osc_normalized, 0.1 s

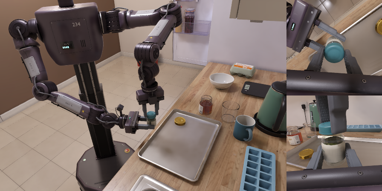R 471 305 88, 38 93 0, 93 -38 0, 42. L 469 301 145, 0 0 -100, -5 100 0, 42. Camera 1154 148 684, -83 15 -53, 22 97 -7

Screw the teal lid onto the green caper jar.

[0.000, 0.000, 0.000, 0.000, 0.000, 0.000, 0.42, -0.002, 0.000, -0.008, -0.001, 0.000, 0.082, 0.41]
